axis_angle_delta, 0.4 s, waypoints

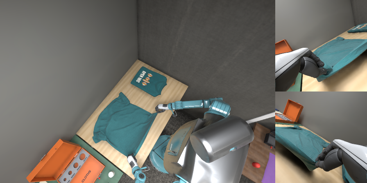R 343 -197 124, 17 35 -92, 96 16 24, 0, tips 13 35 125, 21 47 124, 5 51 125. L 326 244 126, 19 -35 -92, -97 10 -23, 0, tips 15 -40 125, 22 -52 126, 4 -45 125. Base. Camera 279 205 1385, 25 -34 -91, -83 -55 -2

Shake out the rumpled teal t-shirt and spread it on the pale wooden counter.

right position: -2.4 0.0 -2.2; rotation: -0.01 0.97 0.25 1.6; thumb: 0.8 4.3 -2.4; index: -0.3 -2.6 -1.6; middle: 0.0 -1.4 -0.8
left position: -2.5 0.0 -2.2; rotation: 0.35 0.86 -0.37 0.4; thumb: 0.6 -4.1 -2.5; index: -0.4 3.0 -1.7; middle: 0.1 1.2 -0.8
base: 0.0 0.1 0.0
